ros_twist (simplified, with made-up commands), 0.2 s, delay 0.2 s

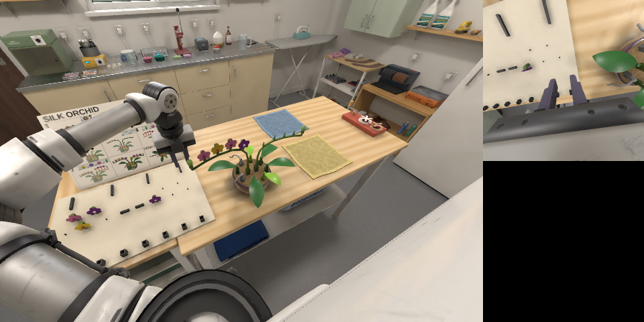R 704 -42 176, 0 1 -100, 0 -100 -1, 26. Base. Camera 242 -36 605, 62 -31 -72, -45 -89 0

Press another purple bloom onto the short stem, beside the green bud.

twist: {linear: {x: 0.030, y: 0.226, z: -0.155}, angular: {x: 0.00, y: 0.04, z: 0.00}}
gripper: {position: 0.026}
cmd_vel: {linear: {x: 0.000, y: 0.000}, angular: {z: 0.00}}
